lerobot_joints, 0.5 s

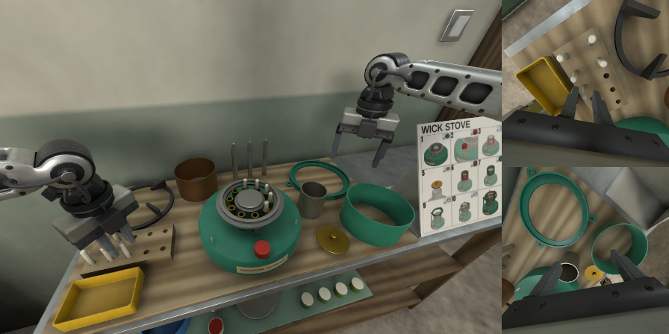R joints 107 55 -101 79 -81 94 -120, 502 -356 183, 0 0 -100, -59 -81 0, 90. L joints 101 53 -109 113 -88 79 -68, 406 220 84, 0 0 -100, 80 -60 0, 26. Torso joints 382. Base. Camera 127 -15 452, 81 -14 -58, -17 -99 0
{"right_j1.pos": 106.8, "right_j2.pos": 54.6, "right_j3.pos": -101.1, "right_j4.pos": 79.1, "right_j5.pos": -81.2, "right_j6.pos": 94.3, "right_j7.pos": -120.1, "right_grip.pos": 82, "left_j1.pos": 101.5, "left_j2.pos": 53.4, "left_j3.pos": -108.6, "left_j4.pos": 113.2, "left_j5.pos": -87.5, "left_j6.pos": 78.7, "left_j7.pos": -68.5, "left_grip.pos": 23, "t1.pos": 382.3, "forward.pos": 0.0, "left.pos": 0.0, "turn_left.pos": 0.0}

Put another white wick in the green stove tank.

{"right_j1.pos": 106.8, "right_j2.pos": 54.7, "right_j3.pos": -101.1, "right_j4.pos": 79.2, "right_j5.pos": -81.2, "right_j6.pos": 94.3, "right_j7.pos": -120.1, "right_grip.pos": 82, "left_j1.pos": 102.8, "left_j2.pos": 53.6, "left_j3.pos": -107.6, "left_j4.pos": 113.4, "left_j5.pos": -86.1, "left_j6.pos": 80.3, "left_j7.pos": -68.7, "left_grip.pos": 5, "t1.pos": 382.4, "forward.pos": -0.1, "left.pos": 0.0, "turn_left.pos": 0.0}
